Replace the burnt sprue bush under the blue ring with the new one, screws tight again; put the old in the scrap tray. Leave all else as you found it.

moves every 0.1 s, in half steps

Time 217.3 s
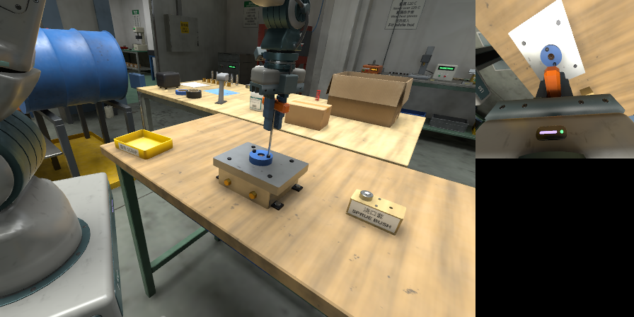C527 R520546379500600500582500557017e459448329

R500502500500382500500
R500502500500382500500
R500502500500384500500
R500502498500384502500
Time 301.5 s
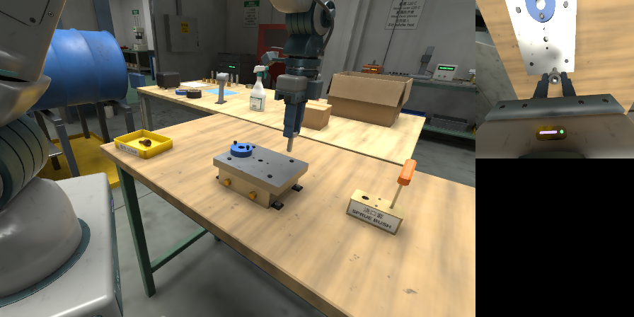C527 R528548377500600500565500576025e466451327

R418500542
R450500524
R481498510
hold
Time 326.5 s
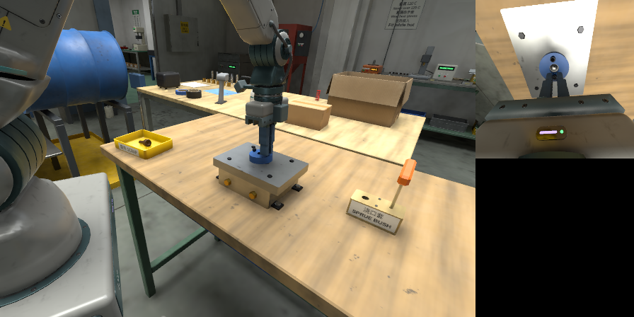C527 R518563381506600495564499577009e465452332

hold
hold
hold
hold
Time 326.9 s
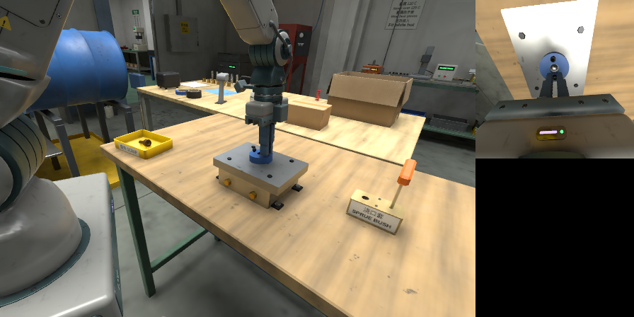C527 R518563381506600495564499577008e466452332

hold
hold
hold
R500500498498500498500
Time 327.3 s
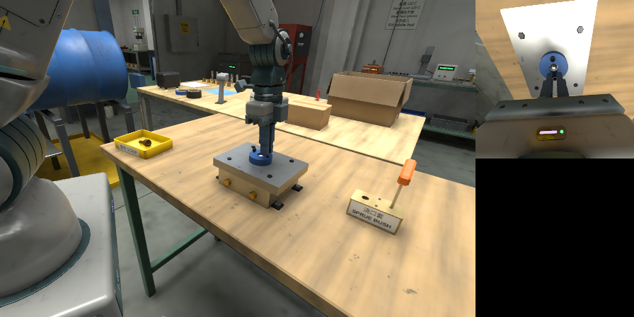C527 R518562381507600496564499576008e465452332

R502500498496500496500
R502500498495500494500
R504500498495500493500
R504500498493500493500
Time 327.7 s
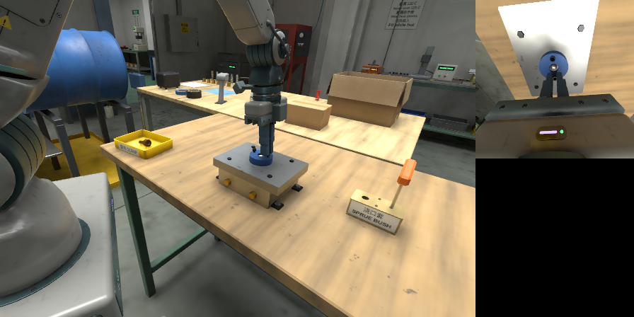C527 R519562380510599493564499577008e464451333

R502500498493500495500
R502500498
R502500498500500498500
hold
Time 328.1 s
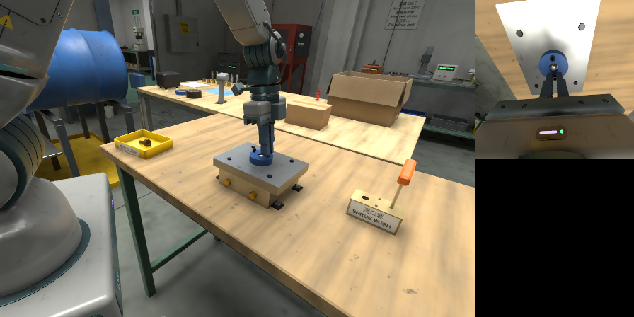C527 R519562380513599490564499577008e464451334

hold
R500500498500500500540
R500500498500500500540
R500500500500500500540
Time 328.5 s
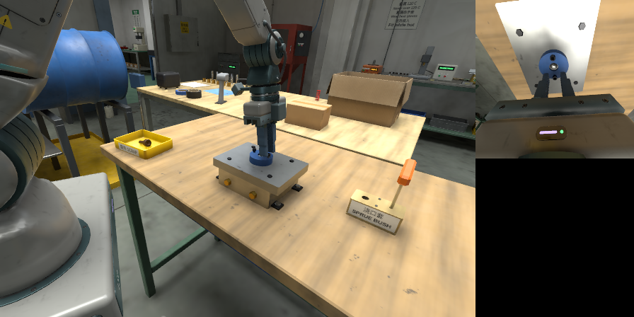C527 R519562380513599490564499576037e464451334

R500500500498500500531
hold
R500500500500500500500
hold
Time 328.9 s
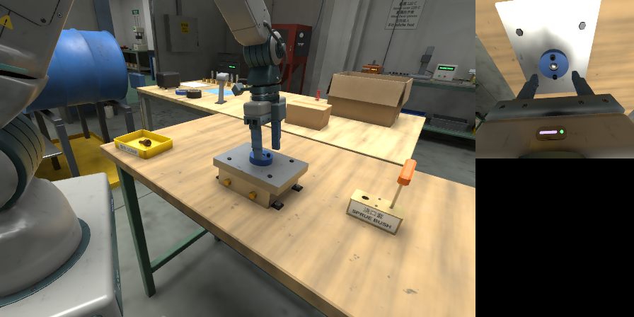C527 R519563380513599490564500576068e464451334

hold
R496502504504500504511
R491506507507500509500
R487510510512500515500
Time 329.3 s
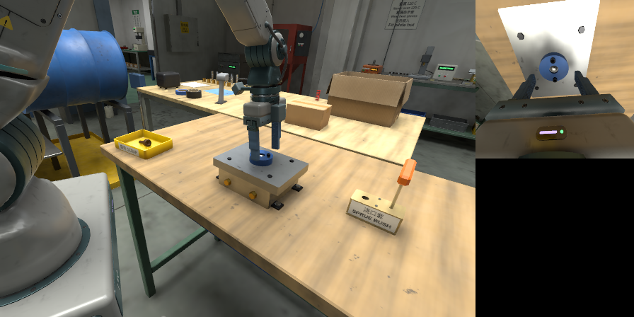C527 R518563381510599492564500576079e465452334

R487514512514500517500
R489518509512500513500
R491520507507500509500
R494516503
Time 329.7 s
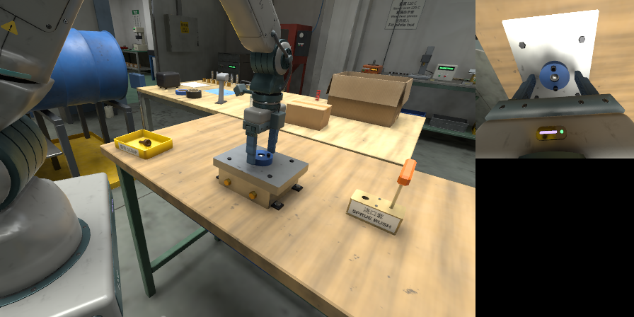C527 R515567383500600500564500576079e469453332

R498510500
R500506500
hold
hold
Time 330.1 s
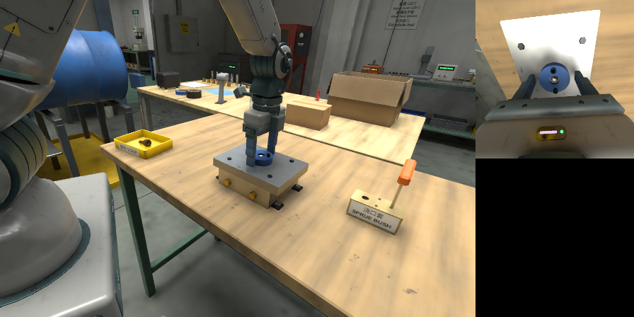C527 R515568383500600500564500576079e469454332

R500500500500500500460
R500500500500500500460
R500500500500500500460
R500500500500500500490
R500500500500500500490
R500500500500500500490
hold
hold
hold
hold
R498500500
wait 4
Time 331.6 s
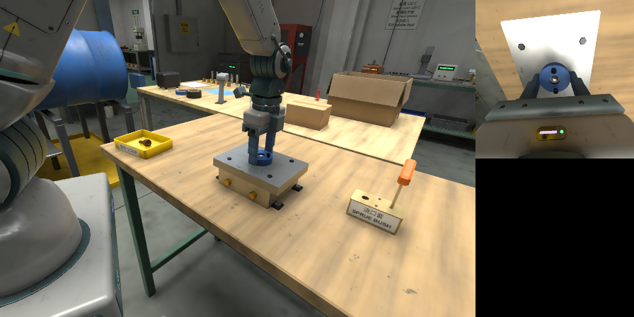C527 R515568383500600500564500576059e469454332

R500500500500500500518
hold
hold
hold
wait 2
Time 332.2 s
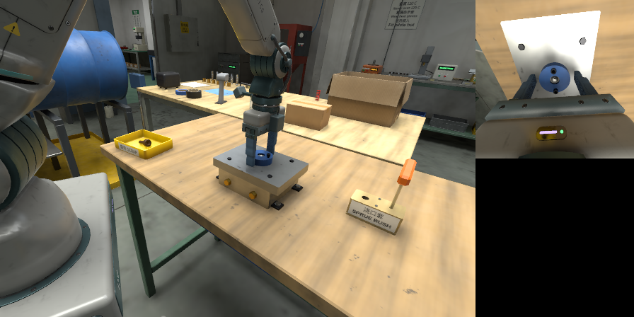C527 R515568383500600500564500576077e469454332

R500470500
R506442497500504500478
R532426482500524500500
R562434465500550500500
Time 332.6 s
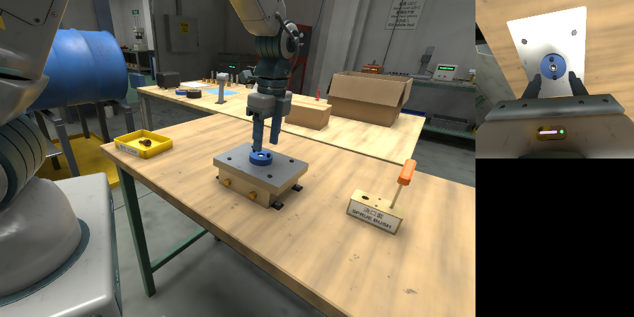C527 R517559382500600500569500572055e466451330

R587450452500568500500
R599464446500578500500
R602474444500582500500
R604476444500582500500
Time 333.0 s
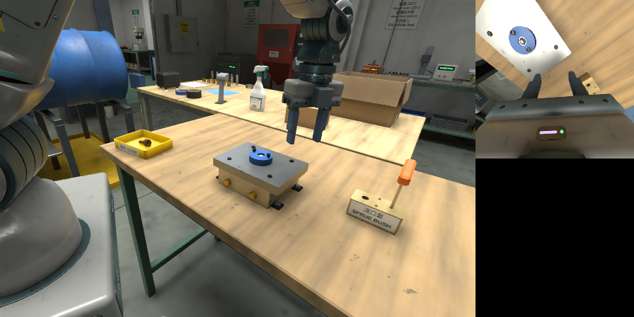C527 R539549370500600500598500520055e470453328

R604478444500582500500
R604482444500578500500
R606488441500570500500
R606490441498560498500
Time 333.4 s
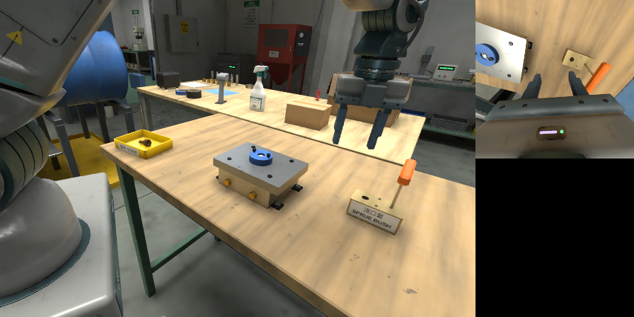C527 R561546358499600500594501467055e481461328

R606494441498556498500
R601498446500552500500
R578500457500540500500
R551500472500524498500
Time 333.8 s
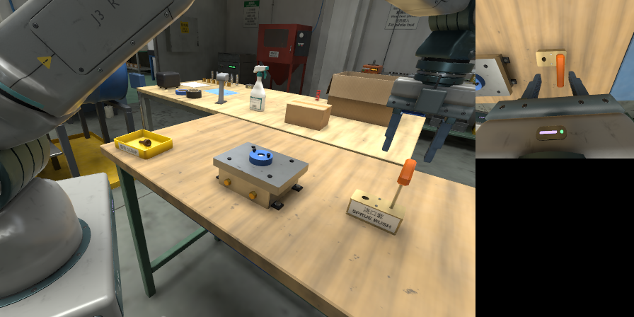C527 R580545348499600500578501438055e494474328

R523498487500512498500
hold
hold
hold
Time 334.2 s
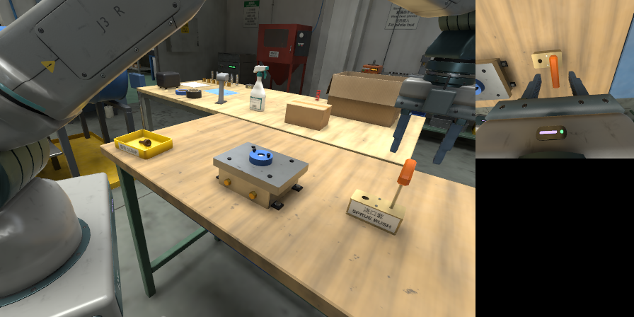C527 R581545347500600500576500435055e496476327

hold
hold
R498526498504500496500
R493550495507500493489
R495566493
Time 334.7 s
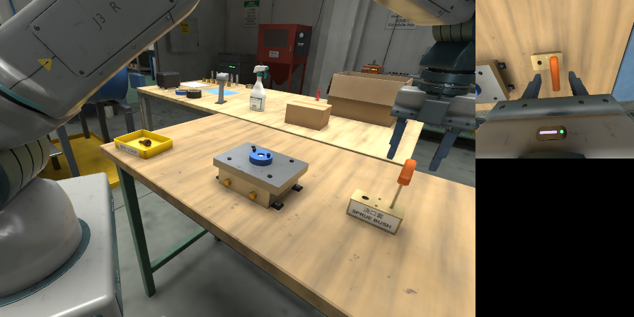C527 R581550346502600502576500435053e495474326

R498568496502500496500
R500572502
R500564502
R502544502
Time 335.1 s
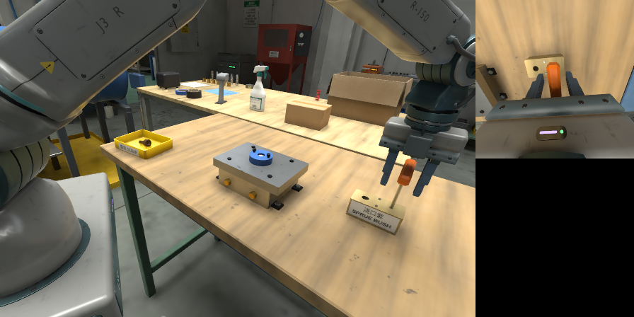C527 R581563346504600503576499435044e497477326

R502522502
R500506500
hold
hold
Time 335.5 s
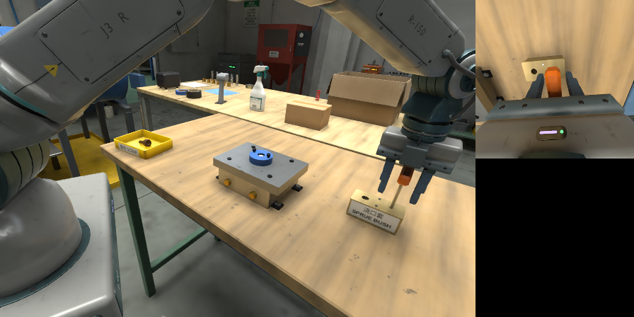C527 R581567346504600503576499435044e498478326

R500498500502500500460
R500498502502500500460
R500500500500500500460
R500500500500500500483
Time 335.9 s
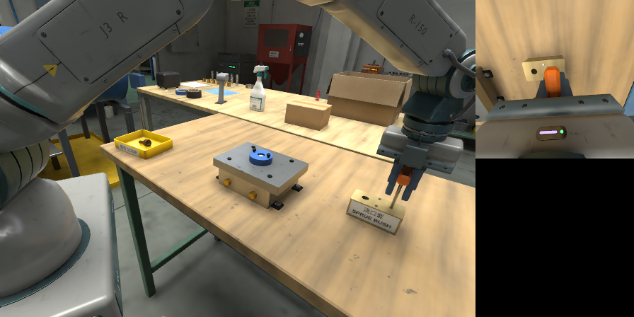C527 R581567346504600504576499435017e498478326

hold
hold
hold
hold
R500478500
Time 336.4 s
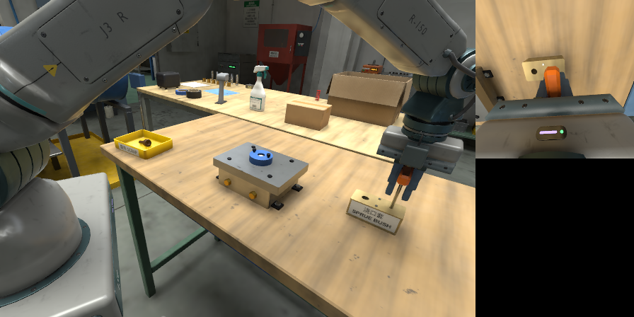C527 R581567346504600504576499435017e498478326

R498452498500498500500
R490426501498490500500
R477414507498476502500
R453410526498440502500
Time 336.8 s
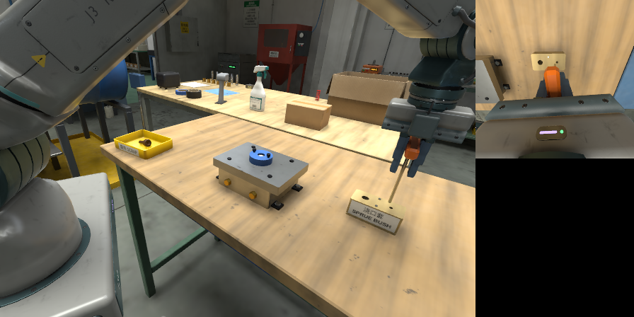C527 R578552347503600503584499445017e494473325

R426416539498408502500
R407438549498390500500
R397460552498386500500
R392484557496386500500
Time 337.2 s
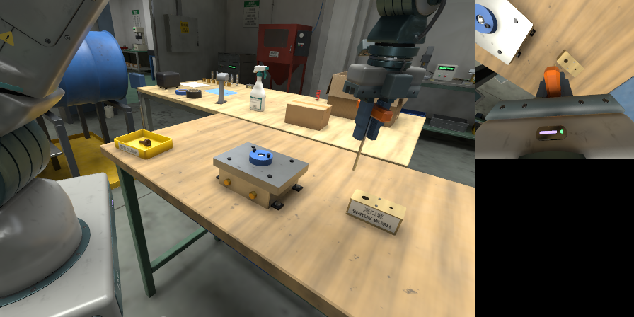C527 R558540357501600503598499520017e481460323

R388496557496386500500
R386504557496388500500
R391504553498394500500
R418502540498420500500
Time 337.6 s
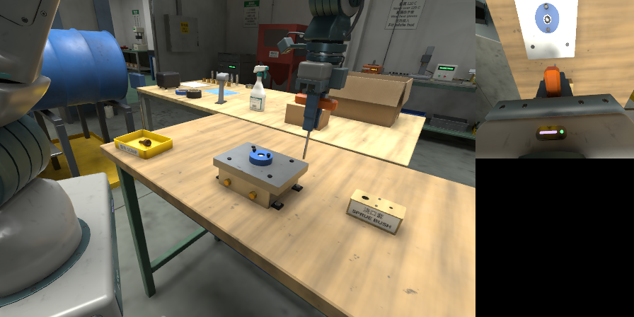C527 R536541369500600500556500583017e469452322

R450500524500450500500
R479500510500476500500
R494500503
hold
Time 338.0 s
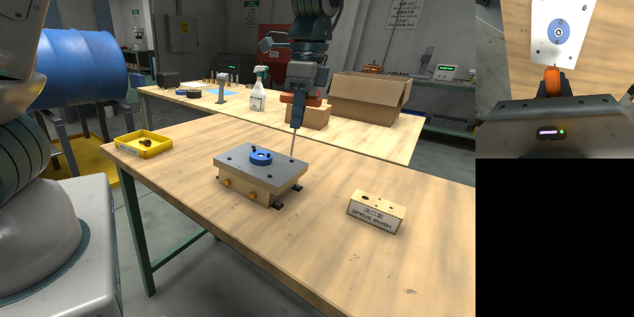C527 R531541371500600500542500591017e466450321

hold
R482500514
R461502529
R446502540
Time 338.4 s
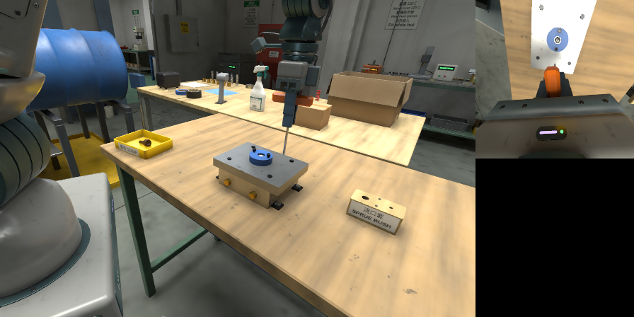C527 R526541374501600500542500591017e464449322

R448504538
R465508526
R483512512
R496508502
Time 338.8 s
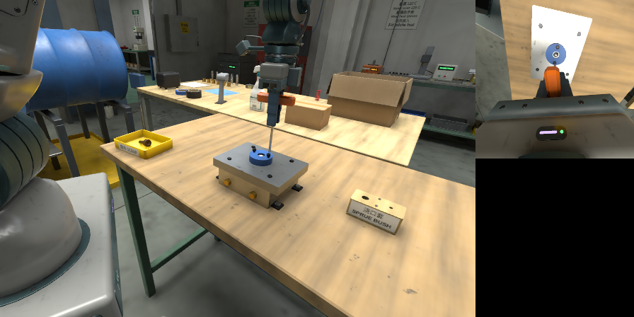C527 R520543379501600500542500591017e461448324

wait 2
R500500500
hold
R500502500
hold
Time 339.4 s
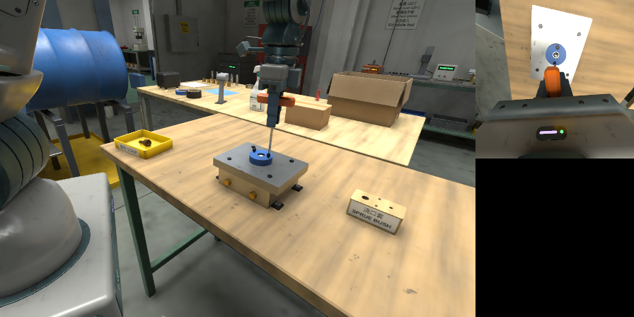C527 R520543379500600500542500591017e461448324

R500504498
R500506498500508500500
R498506500500550500500
R498504500500596500500
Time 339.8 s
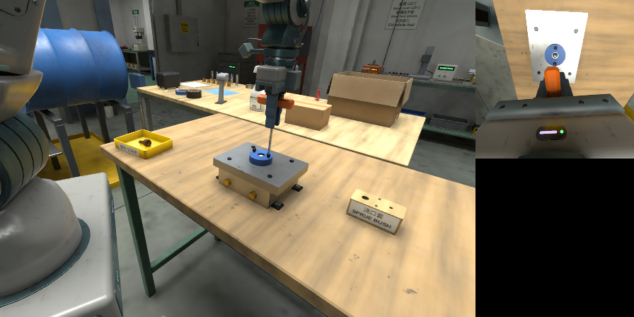C527 R520544379500600500562500579017e461448325

R498504500500620500500
R500504500500624500500
R500504500498624502500
R500504502500626502500
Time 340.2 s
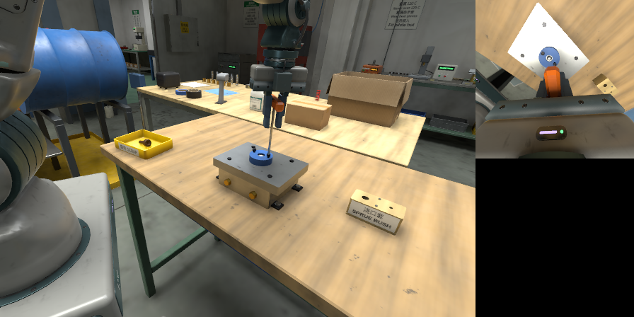C527 R519545379500600500599500513017e459448328

R498504500500626500500
R498504500500616498500
R500504502498574500500
R500504500500530502500
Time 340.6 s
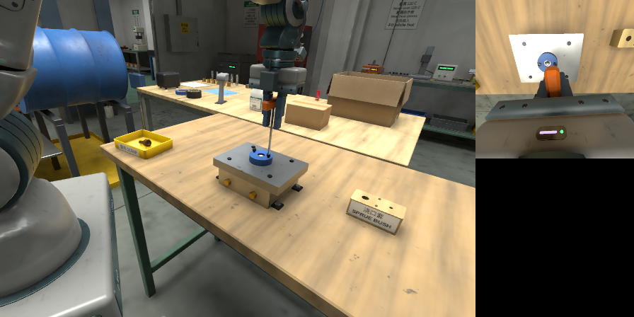C527 R519545379500600500581500441017e457447331

hold
R500504500
R500504500498506500500
R500506502498542500500
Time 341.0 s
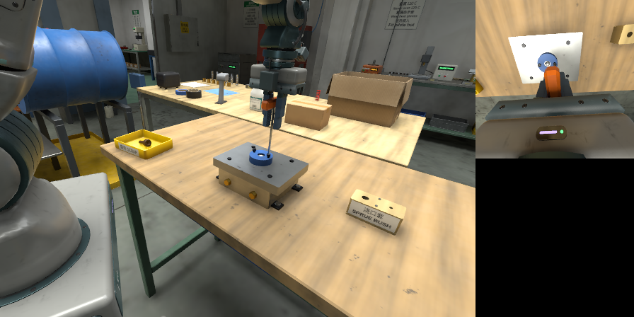C527 R519545379500600500576500435017e457447331

R500506500500584500500
R500506500500606500500
R500506502500610500500
R500506502500612500500
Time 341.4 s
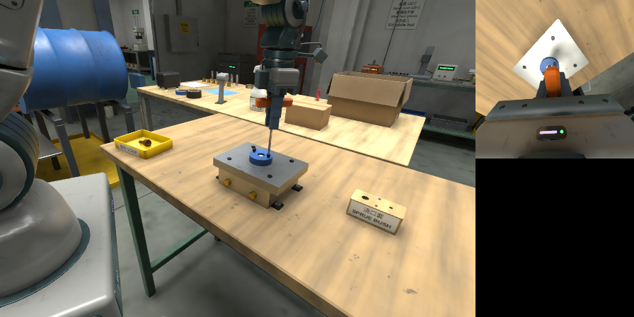C527 R519545380500600500513500401017e455447333

R500506502500612500500
R502506502500612500500
R502506500500612500500
R502506500500612500500
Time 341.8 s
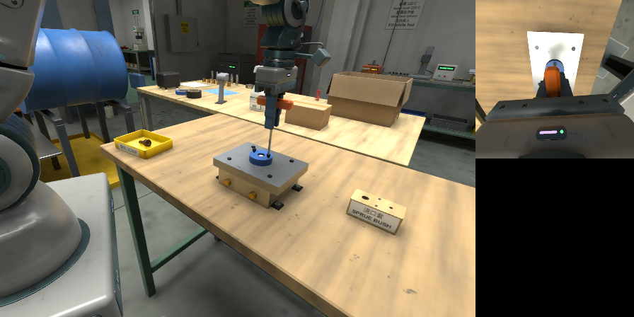C527 R519545380500600500445500416017e453447336

R502506500500610500500
R502506500498612500500
R500506500498612500500
R500506500498612500500
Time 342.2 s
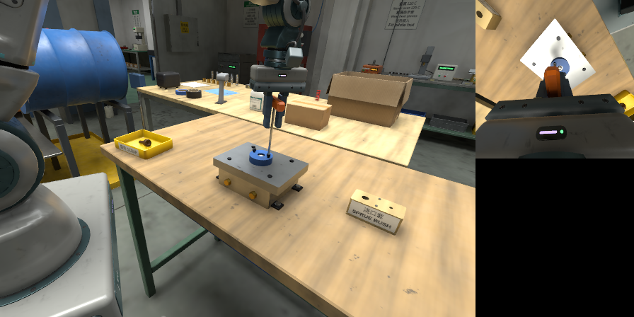C527 R520545380500600500400500490017e451448339

R500506498500612500500
R500506498500612500500
R500506500498604500500
R500506500498566500500
